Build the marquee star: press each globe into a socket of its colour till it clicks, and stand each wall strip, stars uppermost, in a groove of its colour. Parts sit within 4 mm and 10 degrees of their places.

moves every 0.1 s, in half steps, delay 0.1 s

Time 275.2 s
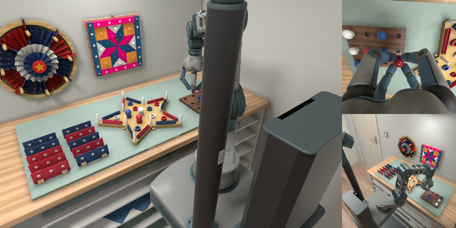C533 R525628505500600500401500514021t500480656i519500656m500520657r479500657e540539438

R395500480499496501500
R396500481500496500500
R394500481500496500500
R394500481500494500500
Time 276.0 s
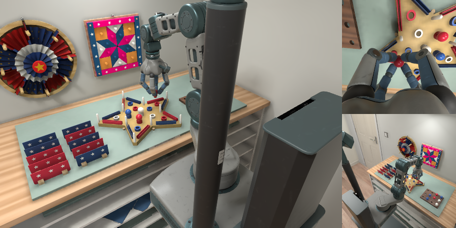C533 R480628496501600500400501508021t500480656i519500656m500520657r479500657e519540441

R406524482500496500500
R432540487500496500500
R465548494
R489532497
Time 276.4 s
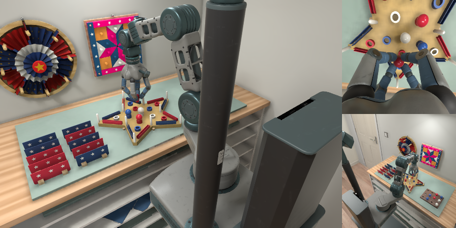C533 R458633492501600500400501505021t500480656i519500656m500520657r479500657e506543444

hold
hold
hold
hold
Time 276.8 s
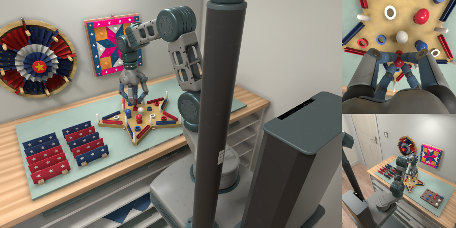C533 R457637491500600500400500504021t500480656i519500656m500520657r479500657e504543445

R500512500
R500524500
R500530500
R500530500
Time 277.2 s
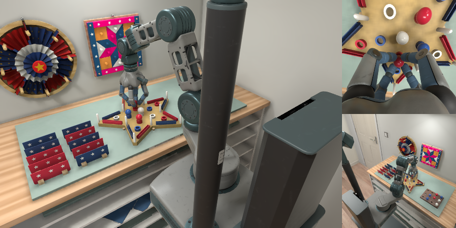C533 R457641491500600500400500504021t500480656i519500656m500520657r479500657e504544446

R500530500
R500536500
R500536500
R500532500
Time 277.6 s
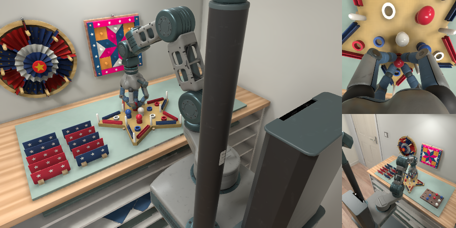C533 R457642491499600501400499505021t500480656i519500656m500520656r479500656e503544447

R500516500
R500500500
R500496500
hold
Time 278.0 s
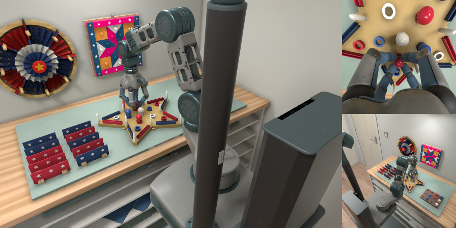C533 R457642491500600500400500505021t500480656i520500656m500520656r479500656e503544446

hold
R500500500t500515493i478500488m500477487r523500487
Rt500505498i492500497m500492497r508500497
R500494500t500499500i501500500m500501500r499500500
R501486501t500497500i503500500m500503500r497500500
R510462504t500495499i505500499m500504499r495500499
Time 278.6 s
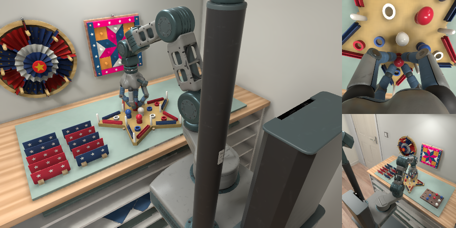C533 R457642491500600500400500504024t500479656i521500657m500521657r478500657e503544446

R524442507t500483500i517500500m500517500r484500500
R558454514500502500500t500485501i516500501
R590474522500504500500
R607490525
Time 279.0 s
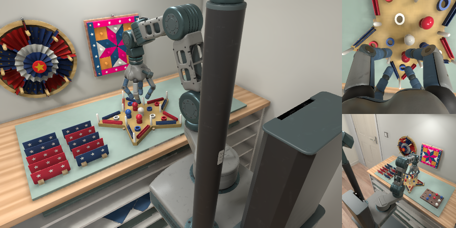C533 R465632493500600501400500505054t500463657i536500657m500536657r464500657e509542444

R609498525499504499500
R607500525499504499500
R608500526500504500500
R608500526500504500500
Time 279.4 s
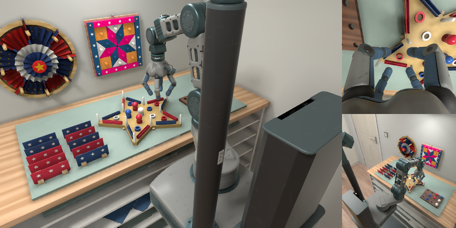C533 R488631499500600500400500508059t500462657i538500657m500539657r461500657e522540442

R607500525499504499500
R605500526499504499500e551500505
R608500526500504500500
R609500525500504500500
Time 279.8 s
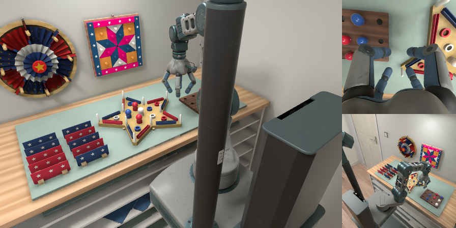C533 R511631505500600500401500511059t500462657i538500657m500539657r461500657e533539442

R607500525501504499500
R605500526501504499500
R607500528500504500500
R608502526500504500500
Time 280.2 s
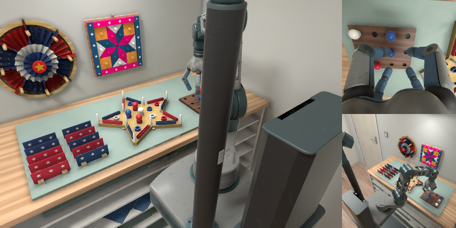C533 R534631510500600500401500514059t500462657i538500657m500539657r461500657e542540443

R608504526501504499500
R607510525501504499500
R599518523501504499500
R574534518500504500500
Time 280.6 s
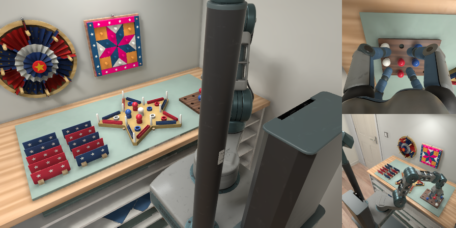C533 R554632515500600500401500516059t500462657i538500657m500539657r461500657e551542448

R547540512
R520528505501502499500
R506510503
hold
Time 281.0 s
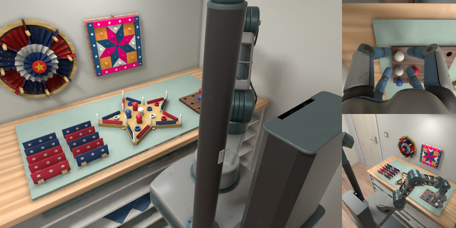C533 R566639518499600500402499518059t500462657i538500657m500539657r461500657e557544453

hold
hold
R499518499t500505500i495500500m500495500r505500500
R499536499t500511500i489500500m500489500r511500500
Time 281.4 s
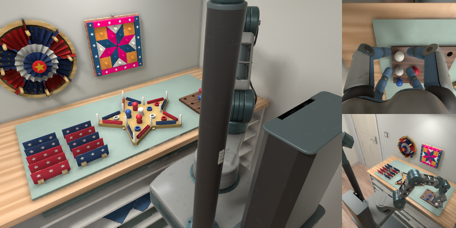C533 R565640518500600500402500518059t500462657i538500657m500539657r461500657e556544453

R500534500t500511500i489500500m500489500r511500500
R500518500t500511500i489500500m500488500r511500500
Rt500510500i489500500m500488500r511500500
Rt500502499i496500498m500496498r504500498
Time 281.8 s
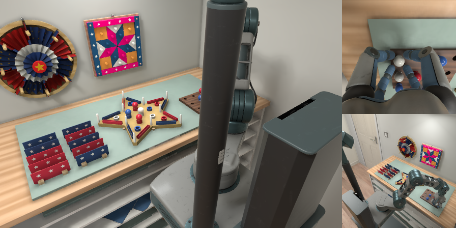C533 R565645518500600500402500518033t500475657i526500657m500527657r473500657e557546455

R500498500t500509496i485500494m500486494r515500494
R500492500t500502499i497500499m500496499r503500499
R499470499t500510496i485500494m500485494r514500494
R493446496500498500500t500517492i475500486m500474486r525500486
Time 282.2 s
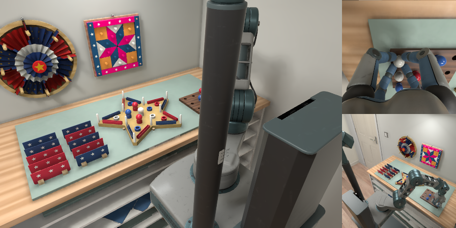C533 R565644518500600500402500518024t500479656i522500656m500522657r478500656e557545455

R470430485500494500500t500520489i470500481m500469481r530500482
R444426474499490499500t500519490
R419448461499486499500i471500482
R403474454499484501500
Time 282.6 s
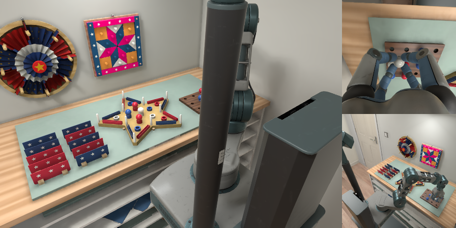C533 R559631515500600501401500514021t500480656i520500656m500520656r480500656e553542447

R396492450499484501500
R396498450499484501500
R396500450500484500500
R396500450500484500500e478496471
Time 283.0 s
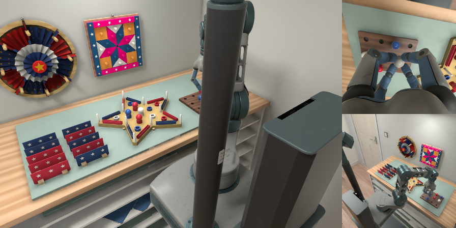C533 R538628505500600501400500503021t500480656i520500656m500520656r480500656e546538437

R396500450497484500500
R396500450497484500500
R396500450499484501500
R396500450499484501500
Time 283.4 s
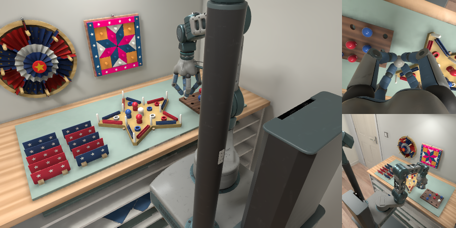C533 R513628493501600500401501490021t500480656i520500656m500520656r480500656e541538431

R396500450499484501500
R396502450499484501500
R399510450499484501500
R406522454500484500500
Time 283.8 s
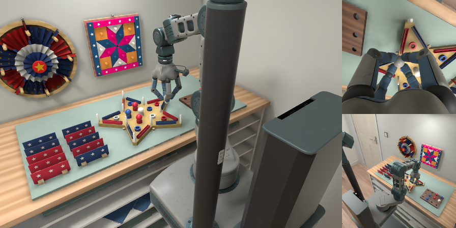C533 R494628483500600500402500479021t500480656i520500656m500520656r480500656e534538429

R429540468500488500500
R459550480499492501500
R486534492500494503500
R499512499
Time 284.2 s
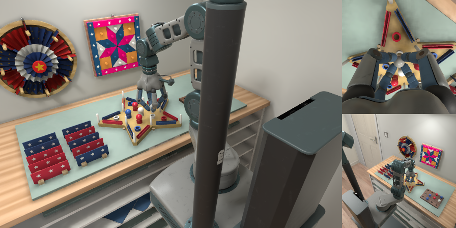C533 R479636475501600500404501471021t500480656i520500656m500520656r480500656e525538431

hold
hold
hold
hold
R499512501
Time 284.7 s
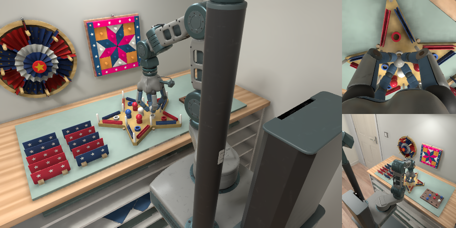C533 R478637475500600500405500469021t500480656i520500656m500520656r480500656e525538432

R499526501
R500532500
R500530500
R500530500
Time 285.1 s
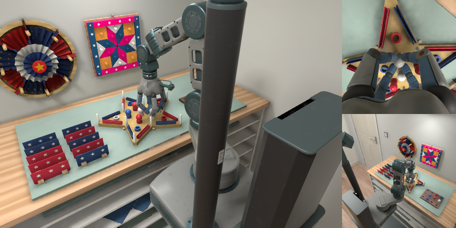C533 R478642475500600500405500469021t500480656i520500656m500520656r480500656e523538433

R500538500
R500538500
R499534501
R499516501497500497500
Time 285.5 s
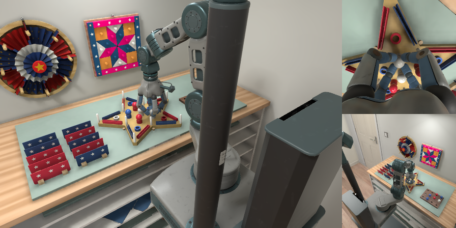C533 R478643475499600501405499469020t500481655i520500655m500520656r480500655e522538434

R499500501
R500498500
R500498500
hold
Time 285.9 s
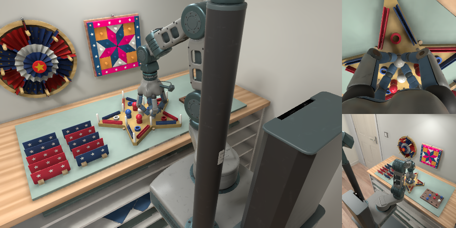C533 R478642475500600500405500469021t500480656i520500656m500520656r480500656e523538434

Rt500514494i478500489m500478488r521500489
Rt500513494i480500490m500479489r520500490
Rt500507497i489500495m500489495r510500495
R499502501t500500499i500500499m500499500r501500500
R499498501t500498500i502500500m500502500r498500500
R499494501t500496500i504500500m500504500r496500500
R503476503500502500500t500489500i510500500m500511500r489500500
R510452504t500483500i518500500m500516500r484500500
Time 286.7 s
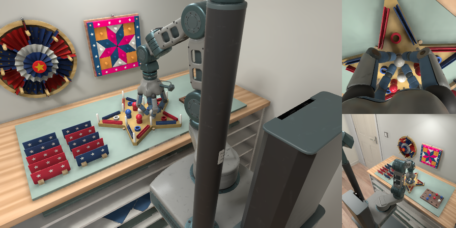C533 R478642475500600500405500469027t500477656i523500657m500523657r478500656e523538433

R534448513500508500500t500487501i514500501r486500501
R566462527500514500500i508500501
R587480536500518500500t500498501m500503501
R596494539500520500500
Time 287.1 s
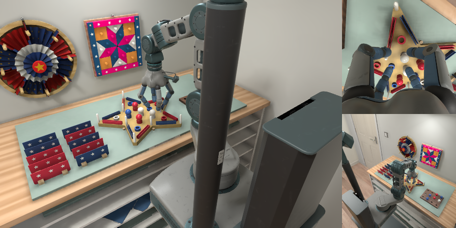C533 R483633477500600500404500473056t500462657i538500657m500537657r464500657e530538430

R596500539499520499500
R597500540499520499500
R597500540500520500500
R597500540501520499500
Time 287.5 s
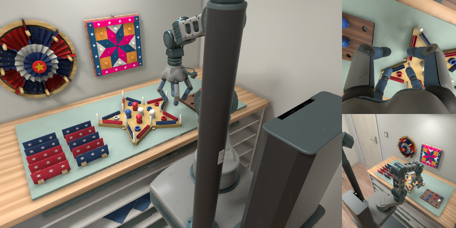C533 R506631487500600500401500489059t500461657i539500657m500539658r462500657e537538429

R596500539501520499500
R596502539501520499500
R596508539500520500500
R596516539500520500500
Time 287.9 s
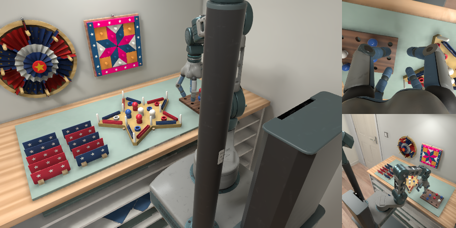C533 R526631496500600500400500504059t500461657i539500657m500539658r462500657e543538431

R578526534501518499500
R553538523501514499500
R527536512
hold
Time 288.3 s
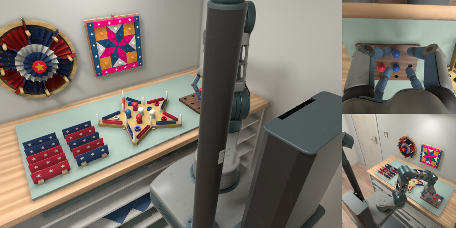C533 R543637502499600500401500517059t500461657i539500657m500539658r462500657e547539439

R501504499
hold
hold
R499518501t500506500i494500500m500493500r505500500
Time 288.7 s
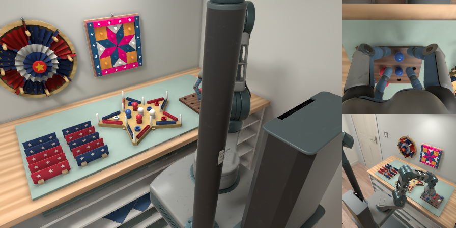C533 R544639503500600500402500518059t500461657i539500657m500539658r462500657e547539440

R499534499t500512500i488500500m500487500r511500500
R499532499t500512500i488500500m500487500r511500500
R499518499t500512500i488500500m500487499r512500500
Ri489500500m500494499r511500500
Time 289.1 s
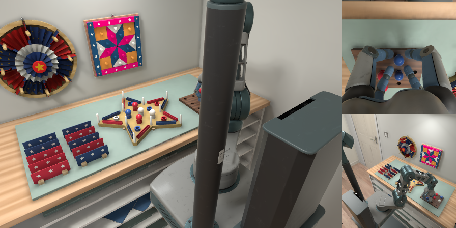C533 R544644503500600500402500518039t500471658i530500658m500529658r470500657e547540442

R500502500t500505500i495500500m500494500r505500500
R500500500t500504500i495500500r505500500
R500494500t500505498i493500497m500493497r506500497
R499472501t500512493i481500490m500482490r519500490
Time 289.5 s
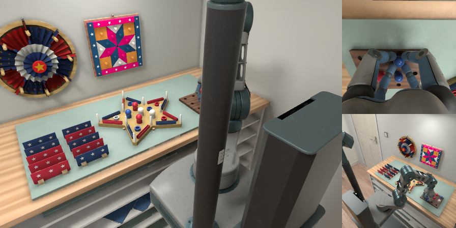C533 R544645503500600500402500518025t500478658i522500658m500522658r477500658e547540443

R493446499t500519489i471500482m500471482r529500482
R469428495500496500500t500520488i470500481m500470481r530500481
R440426490500492500500t500519489e488494466
R412448488499488499500
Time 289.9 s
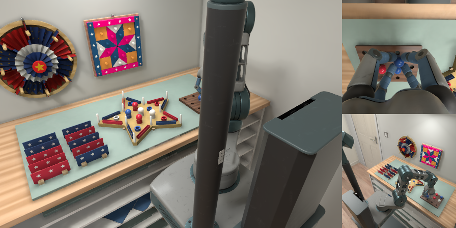C533 R541635502500600501401500517021t500480656i520500657m500520657r480500657e546539437

R396474484499486499500
R386492483499486501500t500519490
R385498481499486501500
R388500481500486500500
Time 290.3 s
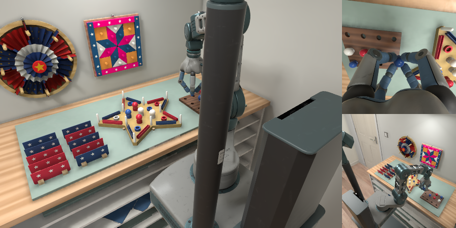C533 R524628500501600500400501509021t500480656i519500657m500520657r480500656e540538434

R386502483500488500500
R385502481499488501500
R388502481499486501500
R389510482501486501500
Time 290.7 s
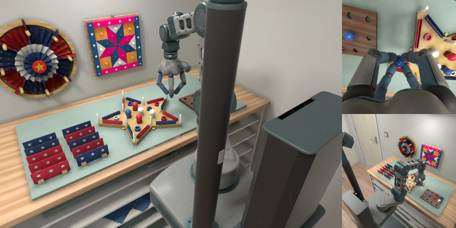C533 R496628495501600500400501498021t500480656i519500657m500520657r480500656e530538436

R396522484501486501500
R426540487500490500500
R459550494499494501500
R483534498500496503500
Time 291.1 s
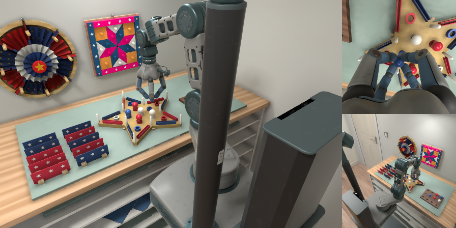C533 R476633491501600500401501488021t500480656i519500657m500520657r480500656e518540441

hold
hold
hold
hold
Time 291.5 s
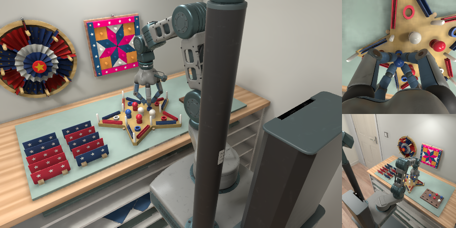C533 R473637491500600500401500487021t500480656i519500657m500520657r480500656e516540442

R501512499
R501524499t500518490m500470480
R500530500
R500530500
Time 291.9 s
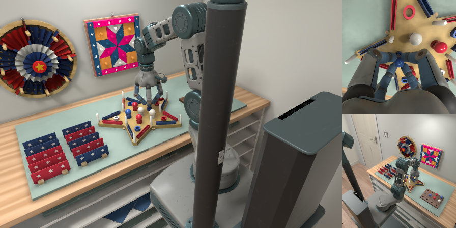C533 R473640491500600500401500487021t500480656i519500657m500520657r480500656e515541443

R500528500
R500536500t500519490i471500481m500471482
R500538500
R500532500
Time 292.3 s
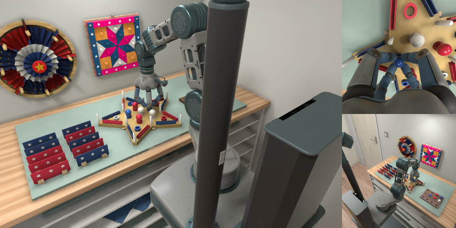C533 R473642491499600501401499487021t500480656i519500656m500520656r480500656e515541444

R500514500
R500498500
R500496500
R500496500
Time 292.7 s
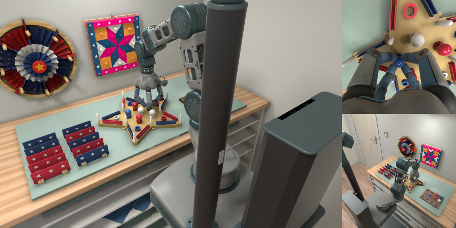C533 R473642491500600500401500487021t500480656i519500656m500520656r480500656e515541443

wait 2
R500498500t500510495i484500492m500484492r515500492
Rt500500499i500500499m500500499r500500499
R500494500t500498500i502500500m500502500r498500500
R501484501t500496500i504500500m500504500r496500500
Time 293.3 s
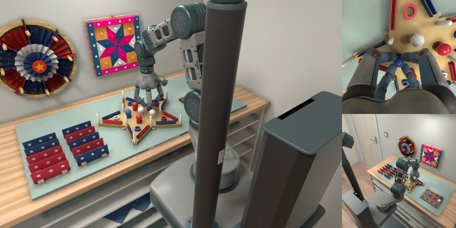C533 R473642491500600500401500487024t500479656i521500656m500521656r478500656e515541444

R511460505t500489500i511500500m500511500r490500500
R527444512500504500500t500484501i517500501m500517501r484500501
R559454526500508500500i514500501m500514501
R587476539499510499500
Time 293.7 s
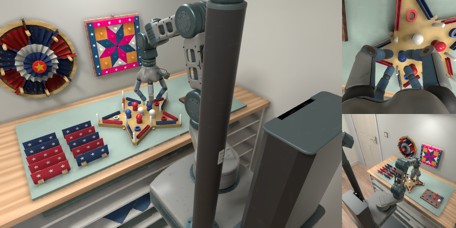C533 R476635492499600500401499488043t500468656i530500657m500531657r470500656e518540441

R603492546499510499500
R606498549500510500500
R604500547500510500500
R604502547500512500500
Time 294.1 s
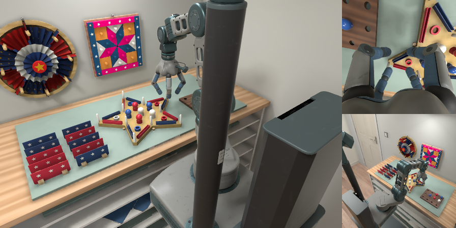C533 R499631503499600500400499496058t500461657i539500657m500539657r461500657e528539442

R604502547501512499500
R604500547501510499500
R606500546501510499500
R604500547500512500500
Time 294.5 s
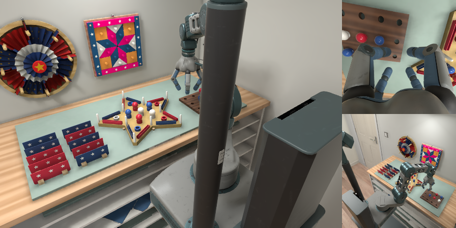C533 R521631513500600500400500504059t500461657i539500657m500539657r461500657e536541446

R604500547500512500500
R604502547501510499500
R603508546501510499500
R597518543501512499500
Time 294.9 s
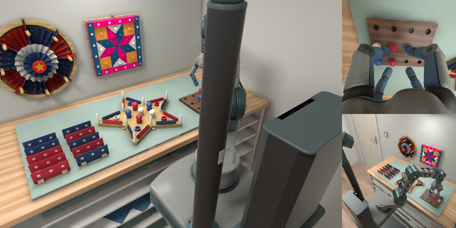C533 R541632522500600500401500511059t500461657i539500657m500539657r461500657e544543454

R574534535501510499500
R547542523501506499500
R521530509
hold
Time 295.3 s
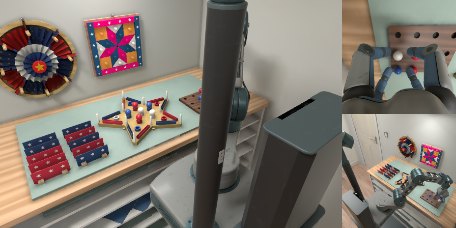C533 R557638529500600500402500517059t500461657i539500657m500539657r461500657e551548462

hold
hold
hold
hold
R497520500t500505500i494500500m500494500r505500500
